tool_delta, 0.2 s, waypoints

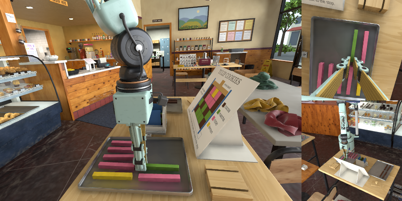R -48 336 375, 0 100 0, -12 0 -99, 12. Base. Camera 367, -2 33 94, 100 5 0

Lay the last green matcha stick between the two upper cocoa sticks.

R500500490500500500498 B500500500
